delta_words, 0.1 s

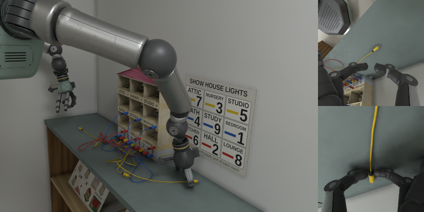R 134 541 966, 25 97 7, -13 -3 99, 11, tips 0 -15 128, 23 103 129, 0 14 130, -23 101 131. L -454 411 1492, 26 96 -5, 17 1 99, 12, tips 0 16 129, 23 -102 129, 0 -14 131, -23 -103 129. Base. Camera 542, 1 25 97, 100 -4 0

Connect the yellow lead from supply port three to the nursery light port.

R down 2 tipaway 0 open 1t500500501i500500500m500500500r500502498 L right 0 tipaway 0 open 1t500500500i500500500m500500500r500501500 B500500500
